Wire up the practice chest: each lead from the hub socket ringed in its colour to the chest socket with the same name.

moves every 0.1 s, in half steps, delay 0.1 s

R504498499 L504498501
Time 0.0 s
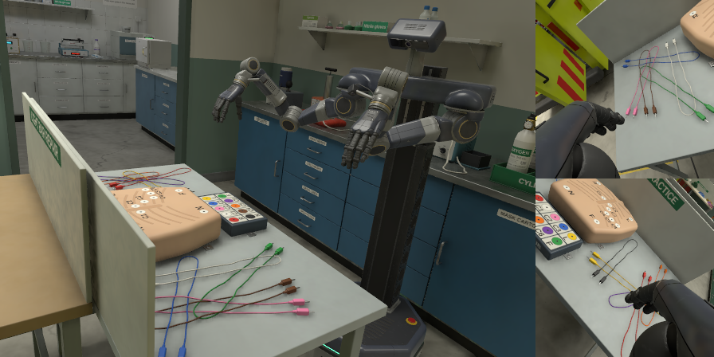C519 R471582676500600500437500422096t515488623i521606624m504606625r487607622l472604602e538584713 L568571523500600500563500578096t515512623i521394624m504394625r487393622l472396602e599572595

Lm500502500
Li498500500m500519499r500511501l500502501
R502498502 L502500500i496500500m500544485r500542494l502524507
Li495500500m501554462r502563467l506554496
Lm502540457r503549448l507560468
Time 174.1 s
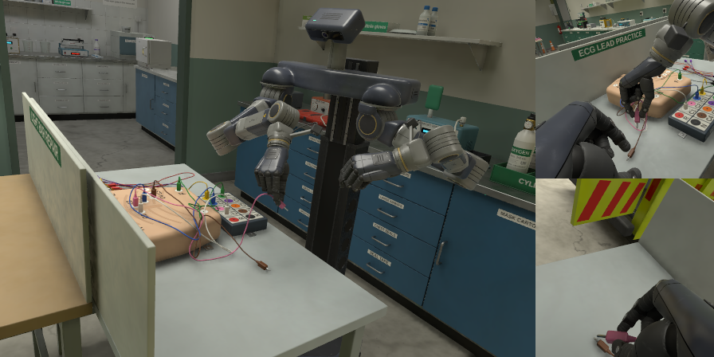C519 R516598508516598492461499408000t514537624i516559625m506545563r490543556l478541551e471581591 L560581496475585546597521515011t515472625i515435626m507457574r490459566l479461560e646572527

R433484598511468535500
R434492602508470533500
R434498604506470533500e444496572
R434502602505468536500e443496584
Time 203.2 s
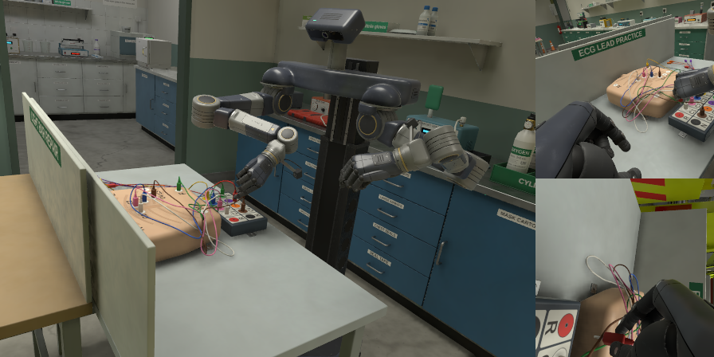C519 R489617547429570504494500400001t515534624i517556626m507545562r490543555l478542551e455563601 L560581496475585546597521515011t515472625i515435626m507457574r490459566l479461560e646572527

R502540502
R500516502
hold
hold
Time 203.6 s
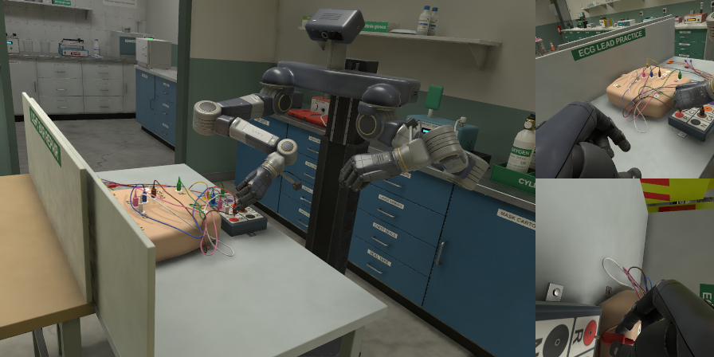C519 R489624547429571503495500400001t515534624i517556626m507545562r490543555l478542551e456568601 L560581496475585546597521515011t515472625i515435626m507457574r490459566l479461560e646572527

hold
hold
hold
R498498502
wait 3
R501502504488500502500
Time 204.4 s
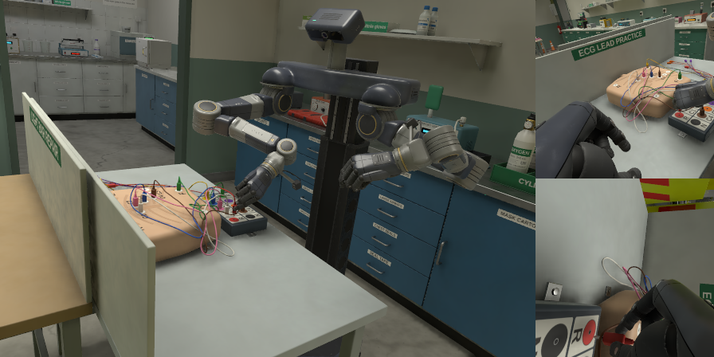C519 R489624547429571503495500400001t515534624i517556626m507545562r490543555l478542551e456568601 L559581496475585546597521515011t515472625i515435626m507457574r490459566l479461560e646572527

R503506504478500504500
R503508504484500503500
R501508504
R498510502
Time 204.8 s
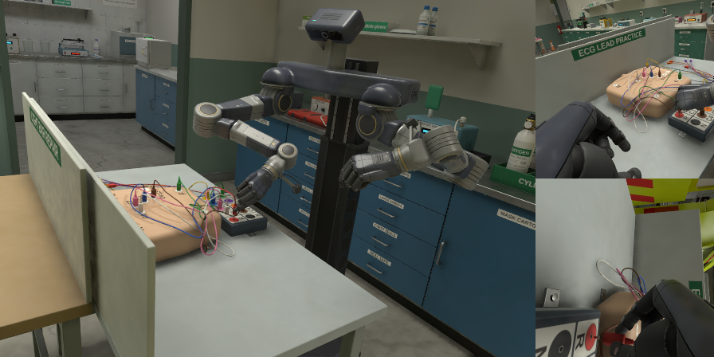C519 R489625547428569496495489401001t515534624i517556626m507545562r490543555l478542551e456571601 L560581496475585546597521515011t515472625i515435626m507457574r490459566l479461560e646572527

R498510502
R500506502
hold
hold
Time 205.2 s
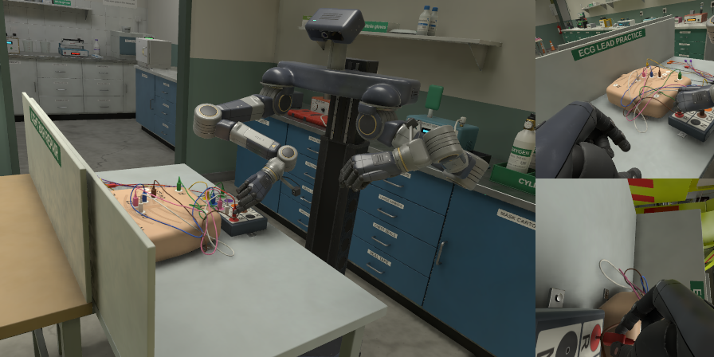C519 R489627547428569496495489401001t515534624i517556626m507545562r490543555l478542551e457571601 L560581496475585546597521515011t515472625i515435626m507457574r490459566l479461560e646572527

hold
R499506504498500500500t504529488i505471486
R499512506496500499500i505471485
R499514506494500499500i505470485
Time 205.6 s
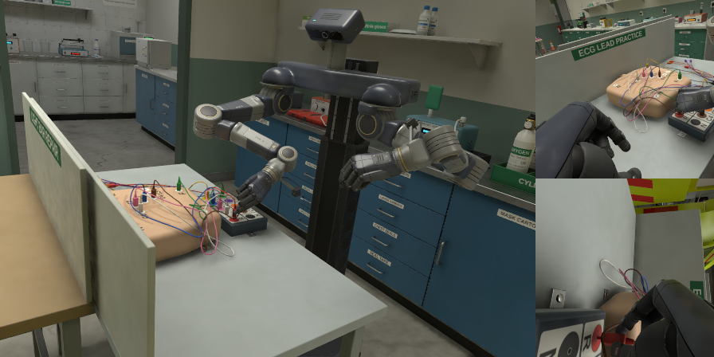C519 R489628547428569495495488401001t513535624i516556626m507545562r490543555l478542551e457572601 L560581496475585546597521515011t515472625i515435626m507457574r490459566l479461560e646572527

R499516506494500501500t506529488
R499516506494500501500
R497518507496500499500e502504500
R497520507496500499500
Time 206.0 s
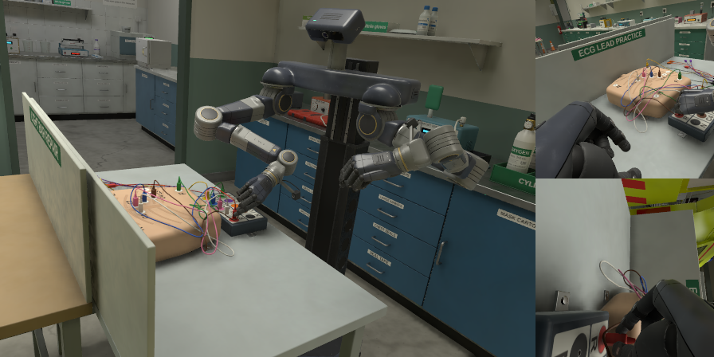C519 R490629547428569491495483402000t511536624i516556626m507545562r490543555l478542551e457573601 L560581496474585546597521515011t515472625i515435626m507457574r490459566l479461560e646572527

R495520507
R495518507498500500500t511527489
R498520509498500498500
Rt509528488
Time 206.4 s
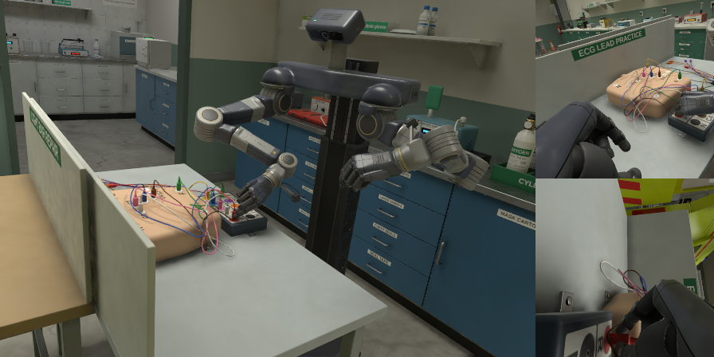C519 R490631547427568489495479402000t509537623i516557626m507545562r490543555l478542551e457575602 L560581496474585546597521515011t515472625i515435626m507457574r490459566l479461560e645572527

hold
R495516505502500500500
hold
hold
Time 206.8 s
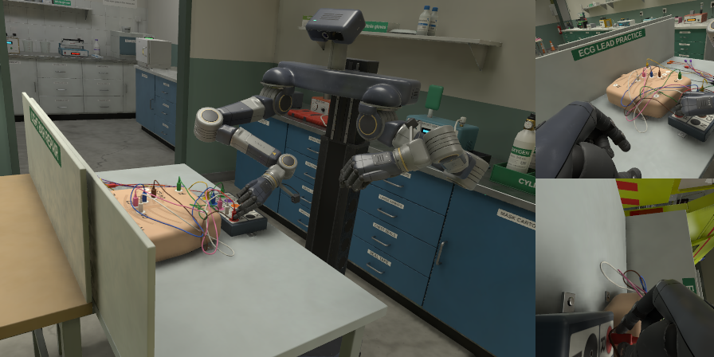C519 R490631547427568488496478403000t507538623i516557626m507545562r490543555l478542551e457575602 L560581496475585546597521515011t515472625i515435626m507457574r490459566l479461560e645572526

R495516507t511528488i506466483
R495520507t511530487i506465482
R495520505i507464481
R495520505
hold
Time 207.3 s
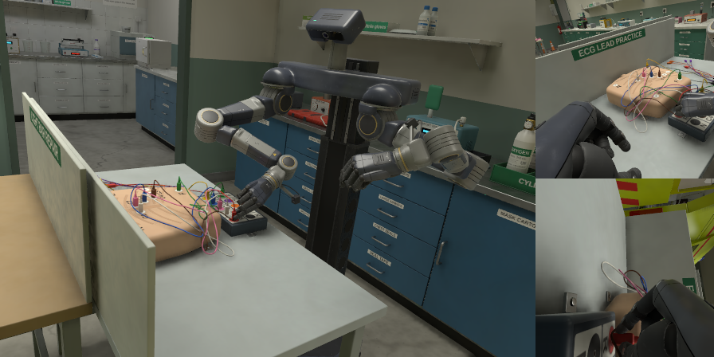C519 R490632547427568488495478403000t504539622i516557627m507545562r490543555l478542551e458576602 L560581496474585546597521515011t515472625i515435626m507457574r490459566l479461560e645572526

hold
hold
R497508505t514526489i507467483m500500501r500500501l500500501
R498502502t512512496i503483492m500500502r500498504
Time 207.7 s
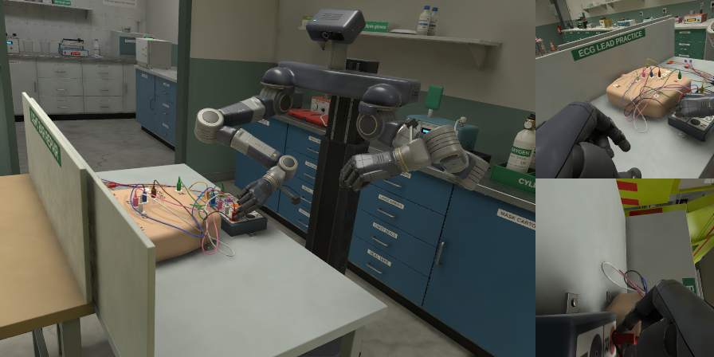C519 R490632547427568488495478403000t504539622i516557627m507545562r490543556l478542551e458576601 L560581496475585546597521515011t515472625i515435626m507457574r490459566l479461560e645572526

R498500502t511496501i500501498m500499507r500497508l501499504
R499500504t511491502i499508499m500499510r500498505l501498505
R501498504t510491502i499509500
Rt506492501i499508500m499500505r500500502
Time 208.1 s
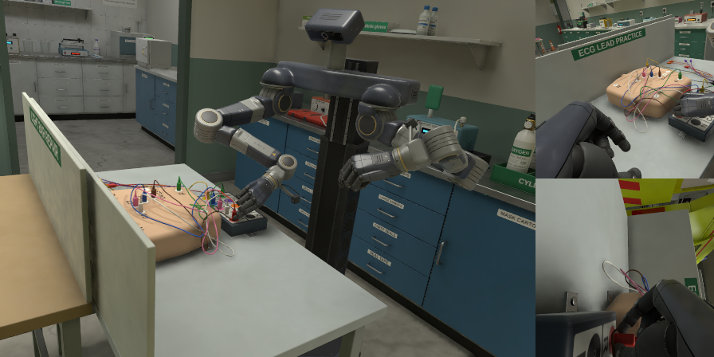C519 R490632547428568489495479402007t514532624i515563625m507544572r490540562l479540556e458575602 L559581496475585546597521515011t515472625i515435626m507457574r490459566l479461560e645572527

Rt504493501i500503500l500500502
Rr500500502
Ri500499500r500500502l500500502
Rt503495501r500500502
R501500504502500500500
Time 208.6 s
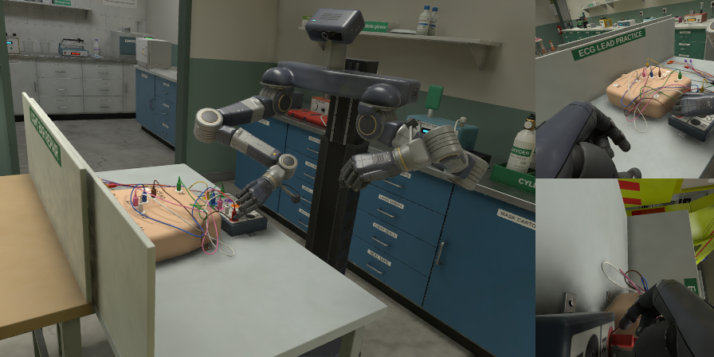C519 R490632547428568489495479402011t515529624i515566625m506544574r490540565l478540558e458575601 L559581496475585546597521515011t515472625i515435626m507457574r490459566l479461560e646572527

R498494502512500498500t503495501l500499501
R496488501522500498500t502495501
R494484499526500497500
R496486499524500498500e499476494
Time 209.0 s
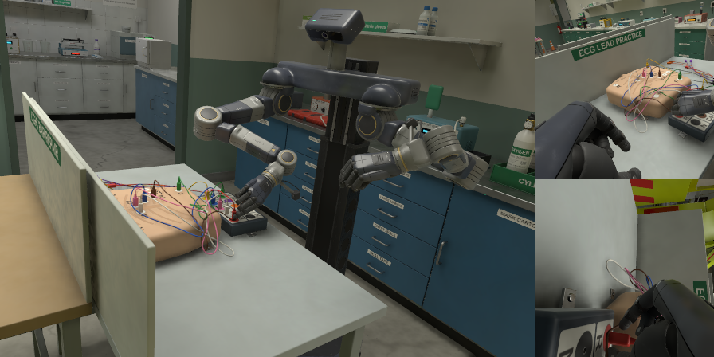C519 R489630547428570497495491401014t518525625i515565625m506544574r490540566l478539560e457573602 L559581496475585546597521515011t515472625i515435626m507457574r490459566l479461560e646572527

R496490501514500497500t499500500
Rt498503499
Rt498504499
R500500502500500500500t498506500i500497500
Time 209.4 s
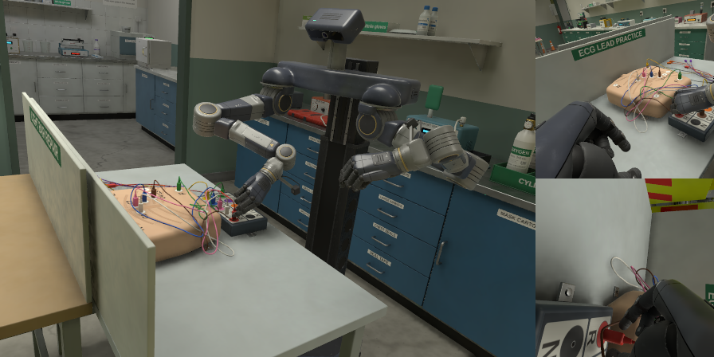C519 R489629547430571503495500400013t516527624i515565625m506544574r490540566l478539560e456570601 L560581496475585546597521515011t515472625i515435626m507457574r490459566l479461560e646572527

Ri500496500
Rt499504500i500496500
Rt500505500i500495500
Rt500505500i500495500
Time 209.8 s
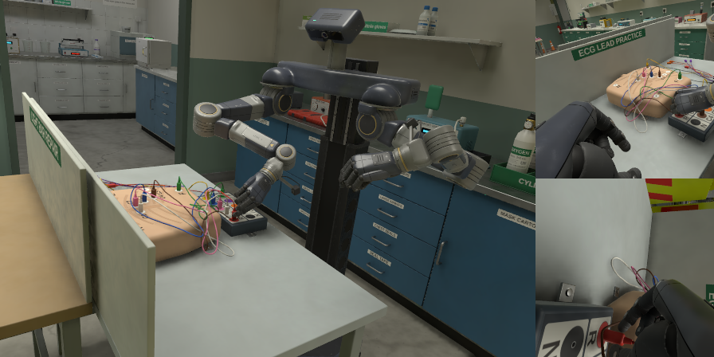C519 R489629547430571503495500400005t515532625i516561625m506544574r490540566l478539560e456570601 L560581496475585546597521515011t515472625i515435626m507457574r490459566l479461560e646572527

Rt500505500i500495500
Rt501505498i501495498
Rt502517494i503484494m500500497r500500498l501500498
Rt503527488i505474487r500500497
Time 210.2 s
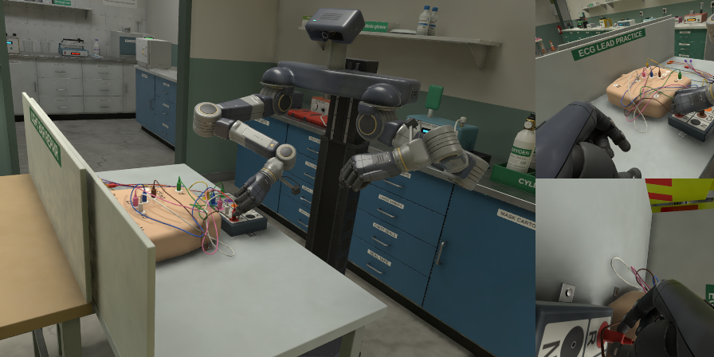C519 R489629547430571503495500400002t515535624i516558625m506544574r490540566l478539559e456570601 L560581496475585546597521515011t515472625i515435626m507457574r490459566l479461560e646572527

Rt504530486i506472485m500500497r500500497l501501497
Ri505471485m500500497r500500497
Rm500500497r500500497l501500498
Rm500500497r500500497l500500498
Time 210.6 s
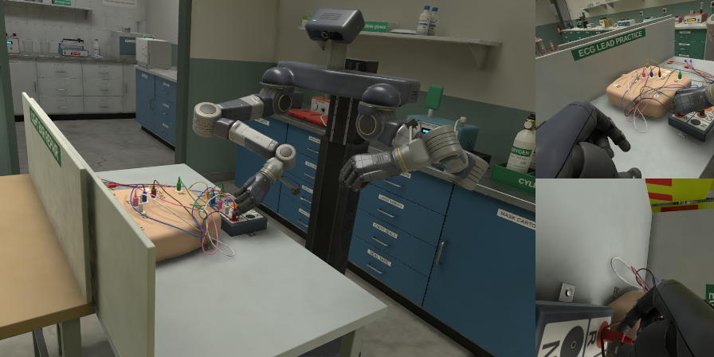C519 R489629547430571503495500400000t515536624i516558625m506544570r490540562l479540556e456570601 L559581496475585546597521515011t515472625i515435626m507457574r490459566l479461560e646572527

Rm500500497r500500497l500500498
hold
Rm500500497r500501497l500501498
hold
Rm500500497l500501498
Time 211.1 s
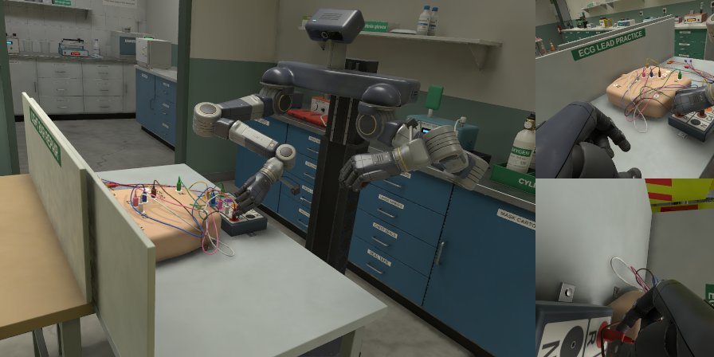C519 R489629547430571503495500400000t515536624i517558625m506544566r490541558l479540553e456570601 L559581496475585546597521515011t515472625i515435626m507457574r490459566l479461560e646572527

hold
Rm500501498r499501499l500501499
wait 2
R503496504504500499500r500502499
R502494502508500500500
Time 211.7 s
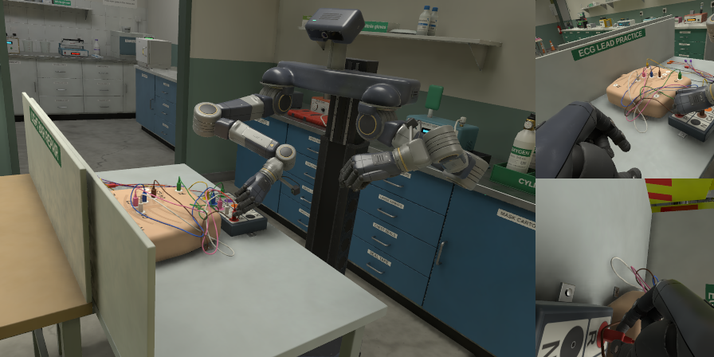C519 R489629547430571504495500400000t515536624i517558625m506545563r490542556l478542551e456570601 L559581496475585546597521515011t515472625i515435626m507457574r490459566l479461560e646572527

R500492502510500500500
R500490502508500499500
R500488502502500500500
R503488504498500500500
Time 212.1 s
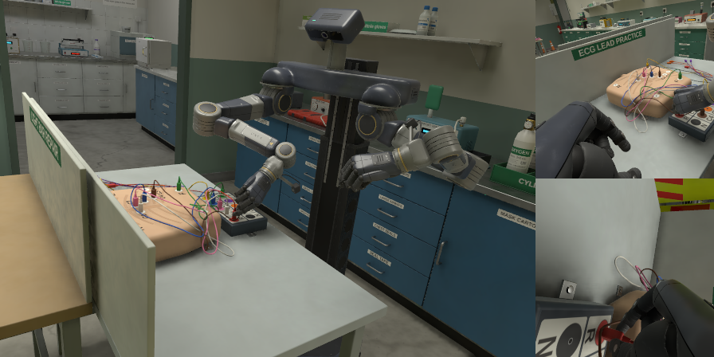C519 R489628547430571508495507400000t518536624i517558625m506545563r490543556l478542551e457569601 L559581496475585546597521515011t515472625i515435626m507457574r490459566l479461560e646572527

hold
R502492502498500500500t499528487
hold
R500498502
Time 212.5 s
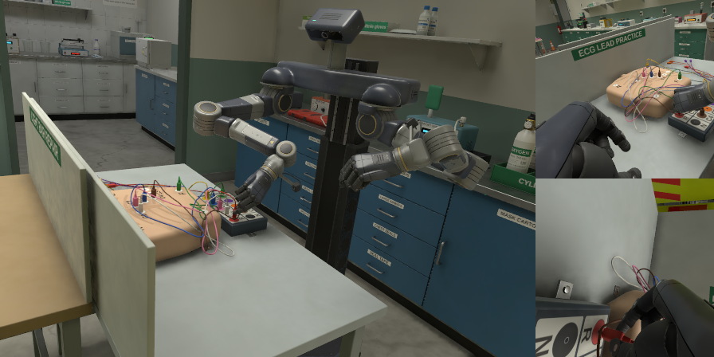C519 R489627547430571507495505400000t517536624i517558625m506545563r490543556l478542551e456569601 L560581496475585546597521515011t515472625i515435626m507457574r490459566l479461560e646572527

hold
R501494504494500501500
R501490506488502500500
R501488506
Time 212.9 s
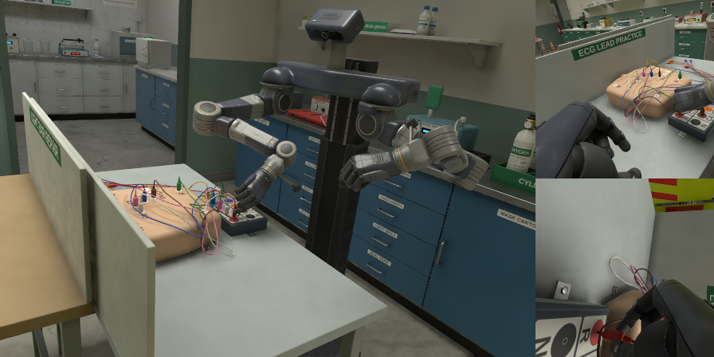C519 R489626547429571505495502400000t516537624i517558625m506545563r490543556l478542551e456569601 L559581496475585546597521515011t515472625i515435626m507457574r490459566l479461560e646572527

R499490504498500500500
R498492502
R496494503
R493496505t505527488
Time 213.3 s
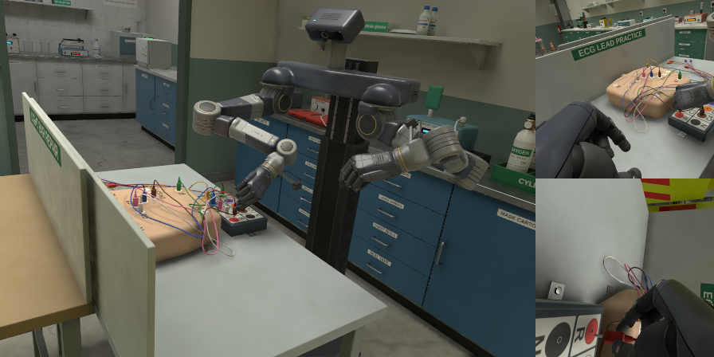C519 R489624547429571504495500400000t513537623i517558625m506545563r490543556l478542551e456569601 L560581496475585546597521515011t515472625i515435626m507457574r490459566l479461560e646572527

R489498506
R487498508
R487498508
hold
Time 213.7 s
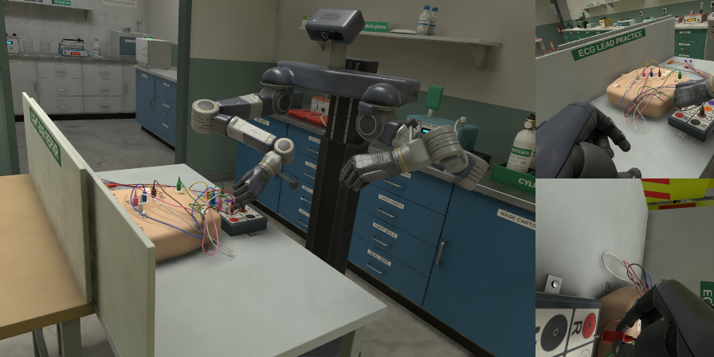C519 R486624549429571504495500400000t514537624i517558625m506545563r490543556l478542551e454568604 L559581496475585546597521515011t515472625i515435626m507457574r490459566l479461560e646572527

hold
R502500502
R508500499
R510500498t506527488
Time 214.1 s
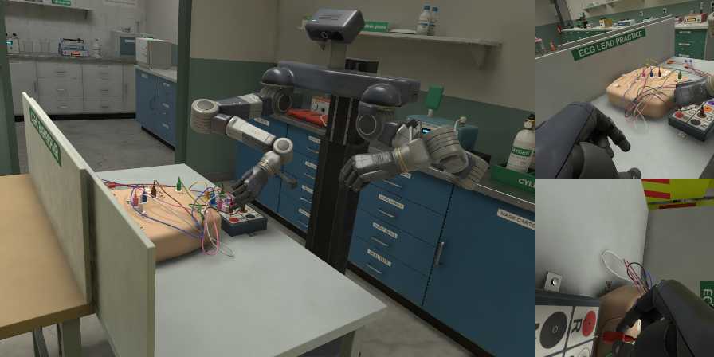C519 R486624548429571504495500400000t514537624i517558625m506545563r490543556l478542551e454568604 L560581496475585546597521515011t515472625i515435626m507457574r490459566l479461560e646572527

R510500498
R510500498
R508498500
R504498501
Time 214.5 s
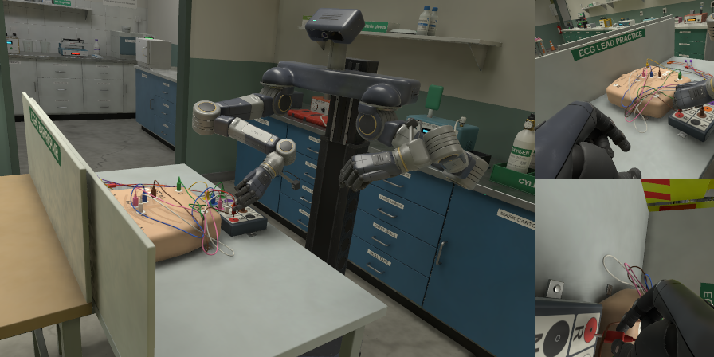C519 R489624547429571504495500400000t515537624i517558625m506545563r490543556l478542551e456569601 L560581496475585546597521515011t515472625i515435626m507457574r490459566l479461560e646572527

hold
hold
R501502504486500503500e498500500
R501502504476500502500
R501502504484500501500
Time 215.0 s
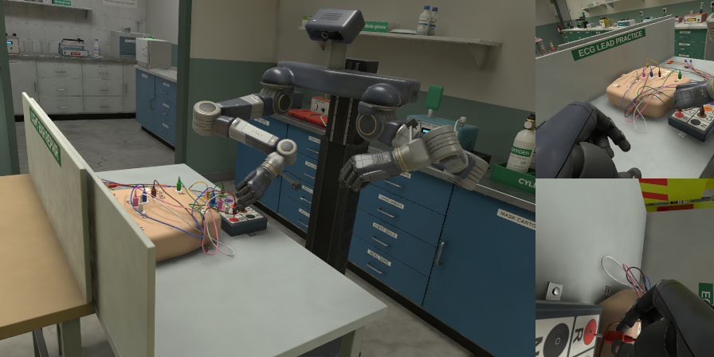C519 R489624547429570501495496400000t515537624i517558625m506545563r490543556l478542551e456569601 L559581496475585546597521515011t515472625i515435626m507457574r490459566l479461560e646572527

hold
R499502504498500500500
R500504502t506527488
R500508502
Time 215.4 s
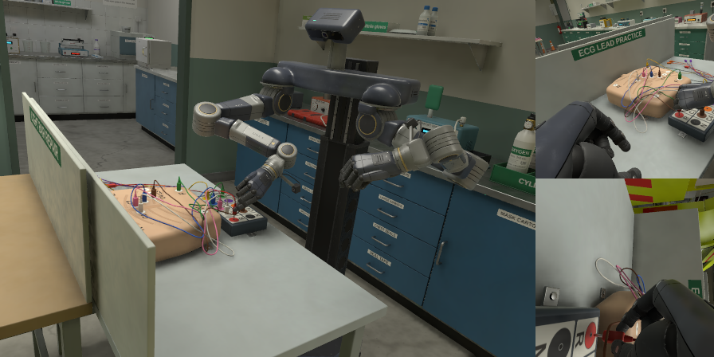C519 R489625547428570496495489401000t515537624i517558625m506545563r490543556l478542551e456570602 L559581496475585546597521515011t515472625i515435626m507457574r490459566l479461560e646572527

R501510504
R501508504
hold
hold
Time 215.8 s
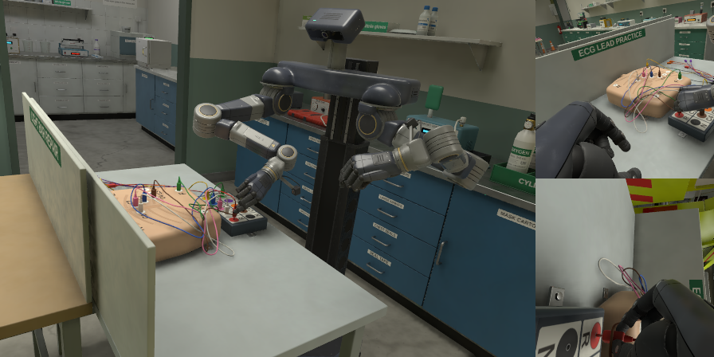C519 R489627547428570496495488401000t515537624i517558625m506545563r490543556l478542551e456571602 L560581496475585546597521515011t515472625i515435626m507457574r490459566l479461560e646572527

hold
R498506502498500498500
R499512504496500499500
R499514506494500501500t504528488i505472486
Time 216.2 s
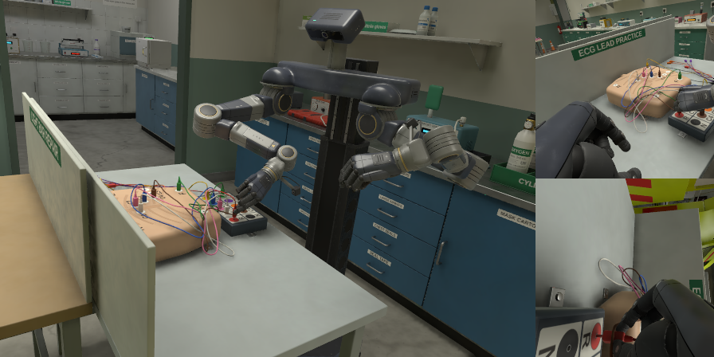C519 R489627547428570495495487401000t514537624i517558625m506545563r490543556l478542551e456572602 L560581496475585546597521515011t515472625i515435626m507457574r490459566l479461560e646572527

R499516506494500501500
R499516506496500499500
R497518507496500499500
R497522507
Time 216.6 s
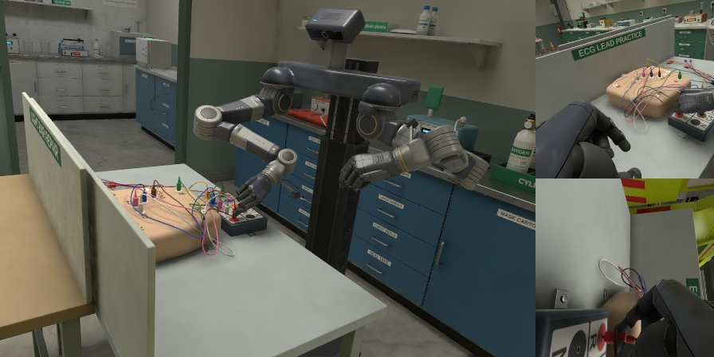C519 R489629548428569492495483402000t511537623i516558625m506545563r490543556l478542551e457573602 L560581496475585546597521515011t515472625i515435626m507457574r490459566l479461560e646572527

R497524507498500498500e502506500
R495522507496500499500t508526489i506472487
R495520507
R495520507
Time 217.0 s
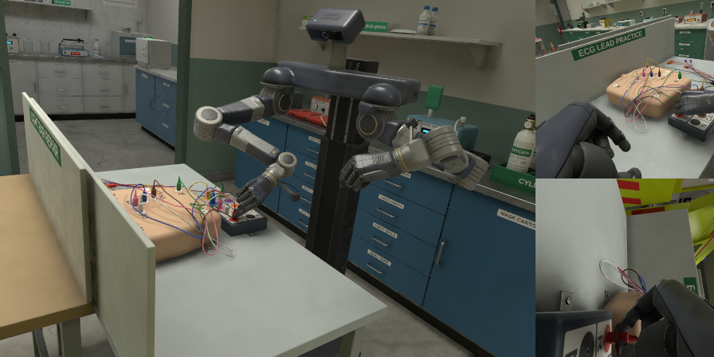C519 R490631548428568488495478403000t508539623i516559625m506545563r490543556l478542551e457574602 L560581496474585546597521515011t515472625i515435626m507457574r490459566l479461560e645572527

hold
hold
hold
R497508505t511524490i506471487
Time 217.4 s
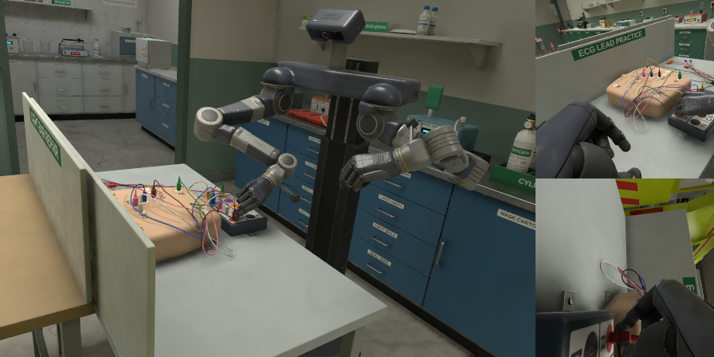C519 R490631548428568488495478403000t507539622i516559626m506545563r490543556l478542551e457575602 L560581496475585546597521515011t515472625i515435626m507457574r490459566l479461560e645572527

R498502502t510516494i504479491m500500502r500499502l501499501
R498500502t508501500i501494497m500499503r500498505l501498505
R500500502t507491502i499505500m500499509r500496507l500499505
Rt507490502i499506500m500499506r500498507l500499503
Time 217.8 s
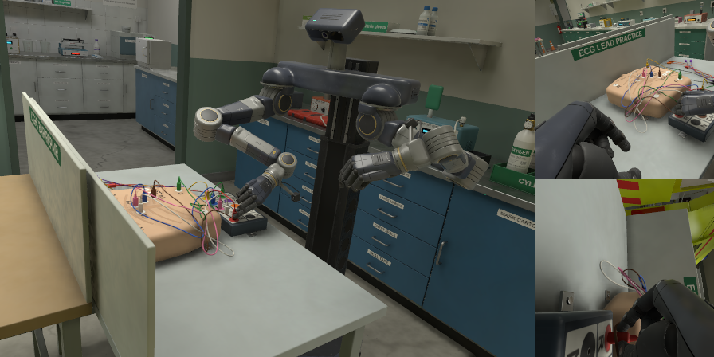C519 R489631548428569489495479402002t511536623i516560625m506544567r490541561l479540555e457574602 L559581496475585546597521515011t515472625i515435626m507457574r490459566l479461560e645572527

Rt505490501i499506500m500500503l500500502
Rt503493501i499505500m500500502r500500502l500500502
R498498502t502495500i499504500m500500502r500500502
R498498502m500500502l500500502
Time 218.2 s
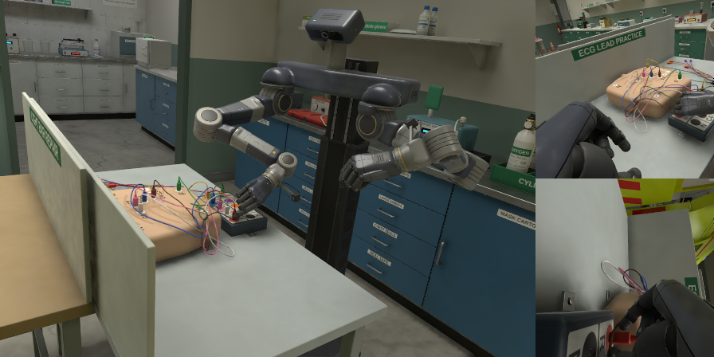C519 R490631548428569489495480402014t517526625i515566625m506544572r490540565l478540558e457575602 L560581496475585546597521515011t515472625i515435626m507457574r490459566l479461560e646572527

Rm500500502
R503496504t499507499i501496499r500501500l501499501
R509478506t500518496i503485496m500500498r500500497l501500498
R516458509t501527491i504476491m500500497
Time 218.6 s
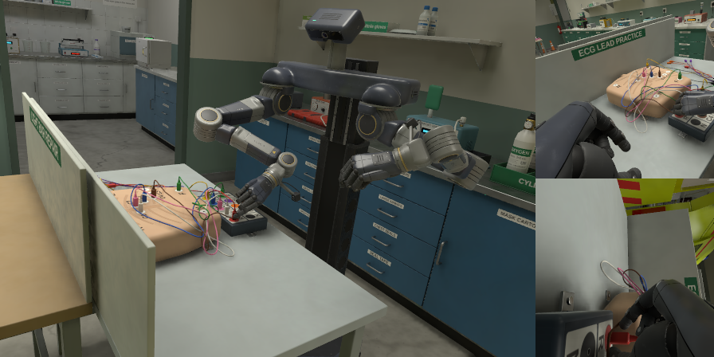C519 R490629548428569489495480402005t516533623i516561624m506544573r490540565l479540559e457574601 L559581496475585546597521515011t515472625i515435626m507457574r490459566l479461560e646572527

R512436520t501523491i503479492m500500497r500500497l501500497e495476497
R494422534t498487504i497512504m500500502r500500502l500500502e481458510
R450432550m500499503r500500502l500500502e453450554
R412452563500502500500i498511503l500500502e426446604
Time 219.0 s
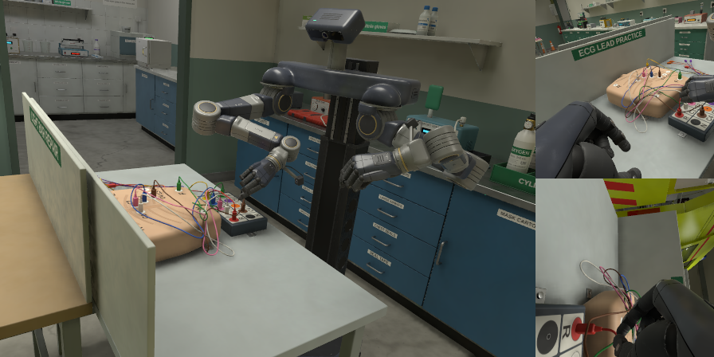C519 R488614555428569489495480402003t515534623i516561624m506543573r490540565l479540558e452566606 L560581496474585547597521515011t515472625i515435626m507457574r490459566l479461560e646572527

R393470569499510494500t500494501m500500502r500500501e431450631
R392482565500518488500l500499501e445456643
R395488560499528482500e464468643
R399490556498538476500e480480634
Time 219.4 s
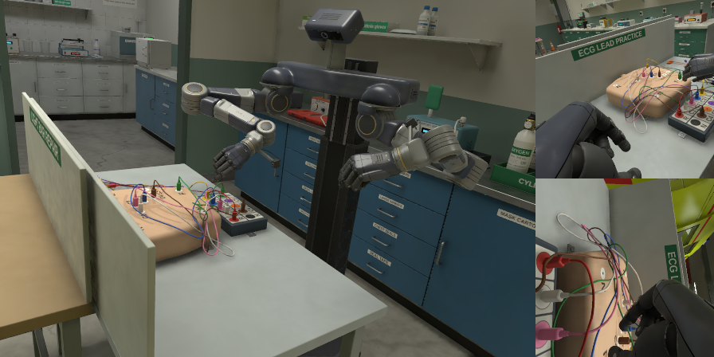C519 R465610569434575498481480404011t515529624i515565625m506543575r490540566l479539559e440557637 L559581496475585546597521515011t515472625i515435626m507457574r490459566l479461560e646572527

R400492553495544472500e495490625
R399494556493544473500e506496621
R399496558491544473500e515500613
R399496558487544474500e523504601
